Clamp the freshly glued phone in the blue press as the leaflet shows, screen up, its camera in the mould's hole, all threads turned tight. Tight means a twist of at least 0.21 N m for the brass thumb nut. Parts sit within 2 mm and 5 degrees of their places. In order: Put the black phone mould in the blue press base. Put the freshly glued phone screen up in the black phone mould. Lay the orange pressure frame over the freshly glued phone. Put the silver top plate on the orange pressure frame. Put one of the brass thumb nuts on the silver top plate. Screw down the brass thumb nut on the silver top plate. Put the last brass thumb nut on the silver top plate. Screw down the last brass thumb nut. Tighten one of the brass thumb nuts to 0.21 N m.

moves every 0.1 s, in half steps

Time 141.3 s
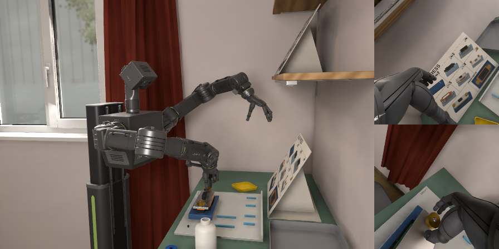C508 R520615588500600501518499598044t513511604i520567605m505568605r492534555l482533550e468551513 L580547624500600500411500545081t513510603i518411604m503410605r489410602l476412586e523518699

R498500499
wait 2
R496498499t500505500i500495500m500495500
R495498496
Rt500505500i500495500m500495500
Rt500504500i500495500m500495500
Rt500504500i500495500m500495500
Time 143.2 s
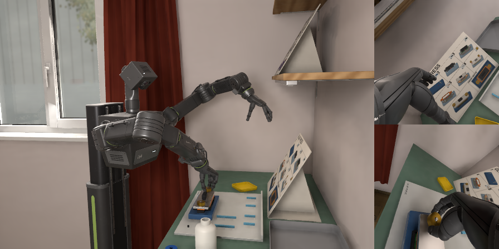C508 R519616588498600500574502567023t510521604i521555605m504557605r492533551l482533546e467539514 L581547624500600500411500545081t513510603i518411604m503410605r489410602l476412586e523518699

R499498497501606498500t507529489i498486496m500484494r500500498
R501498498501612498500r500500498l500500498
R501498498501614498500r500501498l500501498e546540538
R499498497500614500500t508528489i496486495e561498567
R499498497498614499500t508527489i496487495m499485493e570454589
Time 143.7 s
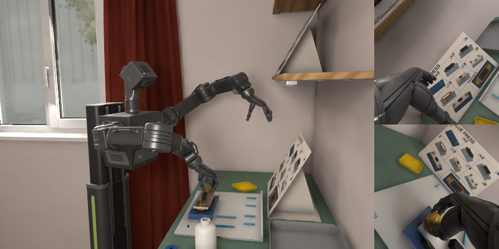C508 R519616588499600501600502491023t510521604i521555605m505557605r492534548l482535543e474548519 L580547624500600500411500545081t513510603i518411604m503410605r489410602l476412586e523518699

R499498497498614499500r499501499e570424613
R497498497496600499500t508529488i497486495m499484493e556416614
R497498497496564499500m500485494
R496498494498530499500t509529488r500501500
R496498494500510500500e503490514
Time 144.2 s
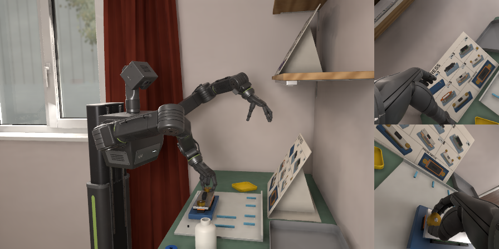C508 R520616588500600500581500442023t510521604i520555605m506557605r492535547l482535543e484535537 L581547624500600500411500545081t513510603i518411604m503410605r489410602l476412586e523518699

hold
hold
hold
R495498496502538501500e511472546
R495498496502570501500e517454581
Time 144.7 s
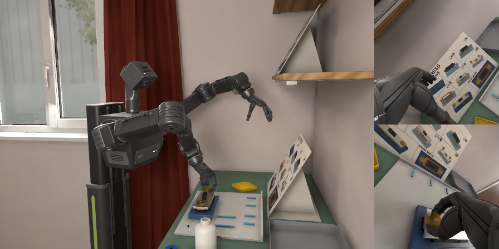C508 R520616588500600501574501433023t511521604i520555605m506557605r492536547l482535543e484533539 L581547624500600500411500545081t513510603i518411604m503410605r489410602l476412586e523518699

R494498498500566500500t509530488e515458576
hold
R495498496500514500500
hold
Rt511530488m498484493
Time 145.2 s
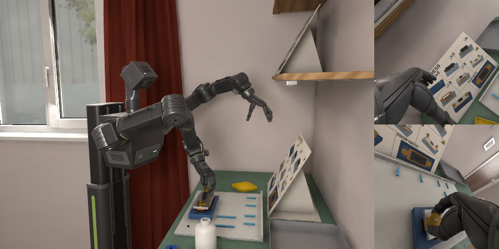C508 R520616588500600501557500418022t511521604i520555605m506557605r492536547l482535543e486527549 L581547624500600500411500545081t513510603i518411604m503410605r489410602l476412586e523517699

R494498498499508502500e502498507
R495498496501540503500e506488536
R495498496502568501500e508480560
R494498498500564500500
R492498497500538500500
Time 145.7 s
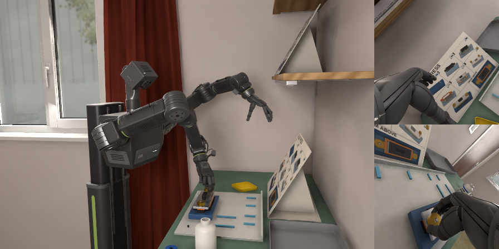C508 R520616588500600500529500404022t512521604i520554605m506557605r492536547l482535543e487525557 L581547624500600500411500545081t513510603i518411604m503410605r489410602l476412586e523517699

hold
hold
R492498499
R492498499502508501500e499498508
R492498497502540501500e501494532
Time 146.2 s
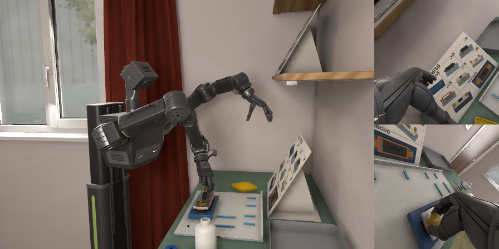C508 R520616588500600501524500403022t512521604i520554605m506557605r492536547l482535543e487525558 L581547624500600500411500545081t513510603i518411604m503410605r489410602l476412586e523517699

R492498497501570503500e503492550
R492498499499564502500e503496544
Re504500525
R489498500502514501500
Rt513530487i498489496
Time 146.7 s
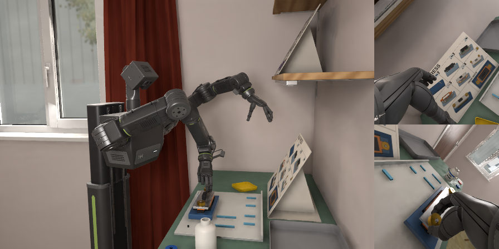C508 R520616588500600500493500400022t510521604i520553605m506558605r492536547l482535543e487523565 L581547624500600500411500545081t513510603i518411604m503410605r489410602l476412586e523517699

hold
Rt511523492i498492497m499487495
Rt504508498i499497499m499495498
R490498498t500499500i499500500m499500500
Rt500499500i499501500m500501500
Rt500499500i499502500m500502500
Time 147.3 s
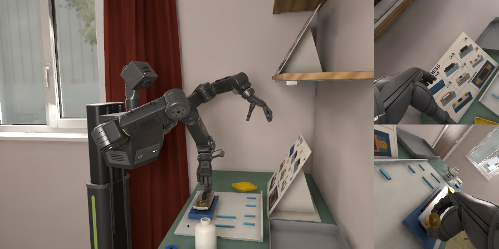C508 R519615587500600500492500400028t511518604i521556605m506559605r492536547l482535543e487523565 L580547623500600500411500545081t513510603i518411604m503410605r489410602l476412586e523517699

Rt500499500i499501500m500503500
Rt500496500i500505500m500505500r500499501l500500501
Rt501491500i500511500m500508500r500499504l501498502
Rt502493500m500506500r500499503l500499504
R498498499t502497500i500506500r500499505l500499503
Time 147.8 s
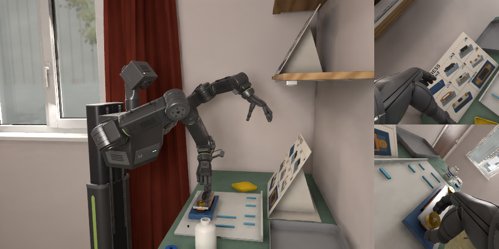C508 R519615588500600501492501400045t512510604i520567605m506568605r492534551l482533546e487523565 L581547624500600500411500545081t513510603i518411604m503410605r489410602l476412586e523517699

Rt501500500i500501500
Rm499500500r500500504l500500501
Rr500500502l500500501
Rr500500502l500500501
Rl500500501
Rl500500501
Rl501500502
hold
R498496499t500497500i500503500m500503500
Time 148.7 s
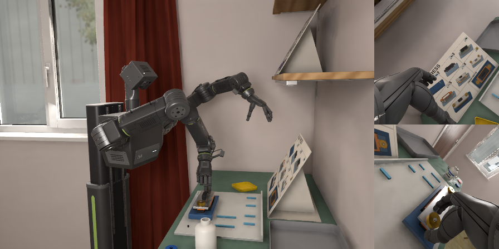C508 R519615588499600501492501400045t512511604i520568605m505568605r492534556l482533550e488523565 L581547624500600500411500545081t513510603i518411604m503410605r489410602l476412586e523517699

R498476499t500492500i500509500m500508500e492482505
R496450501500496500500t500487500i500514500m500513500e481460506
R488428504500478500500t500485500i500516500m500516500
R480418508500454500500t500486499m500514500
R473424509500428500500i499506499e461448456
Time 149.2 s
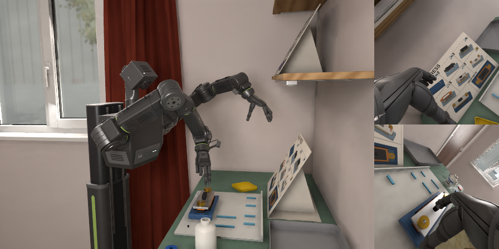C508 R518603589499600501509501400081t512492604i520587605m505588606r492534556l482533550e483514564 L581547624500600500411500545081t513510603i518411604m503410605r489410602l476412586e523517699

R470436512500412500500e464466436
R467446514500402500500i500502499e465476426
R467450515501400498500e449454447
R464452517501400498500e434440459
R462452518500400500500e430446453
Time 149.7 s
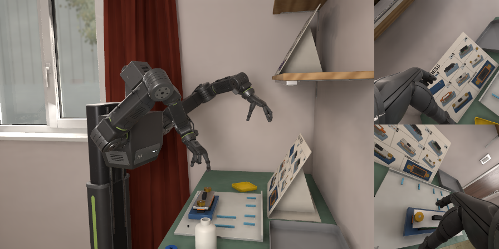C508 R511592592500600501574501432081t512490603i520586605m505590606r492534556l482533550e472504552 L581547623500600500411500545081t513510603i518411604m503410605r489410602l476412586e523518699

R462452518500398500500e439476422
R467454515500404500500e446496410
R476470506500434500500
R487484502500466500500
hold
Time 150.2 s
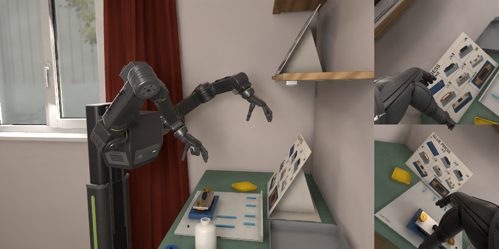C508 R506585594500600499598500479081t512490603i520586605m505590606r492534556l482533550e462501539 L580547623500600500411500545081t513510603i518411604m503410605r489410602l476412586e523518699

hold
hold
R498500499
hold
hold
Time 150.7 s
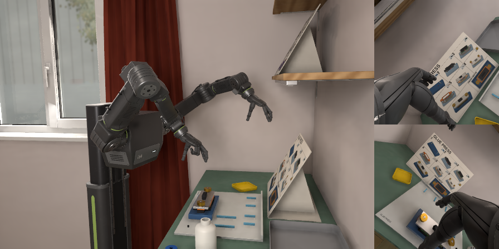C508 R506585594500600500598500479081t512490603i520586605m505590606r492534556l482533550e462501538 L581547624500600500411500545081t513510603i518411604m503410605r489410602l476412586e523518699

hold
hold
hold
hold
hold
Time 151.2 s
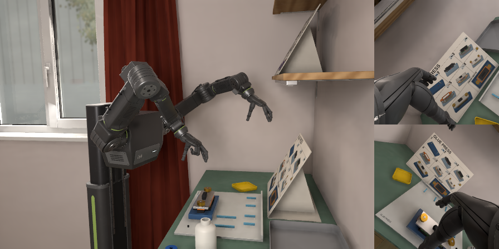C508 R506585594500600500598500479081t512490603i520586605m505590606r492534556l482533550e462501538 L581547624500600500411500545081t513510603i518411604m503410605r489410602l476412586e523518699

hold
hold
hold
hold
hold
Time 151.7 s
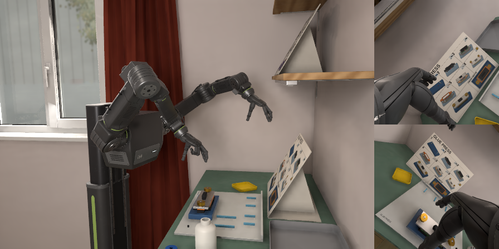C508 R506585594500600500598500479081t512490603i520586605m505590606r492534556l482533550e462501538 L581547624500600500411500545081t513510603i518411604m503410605r489410602l476412586e523518699

done
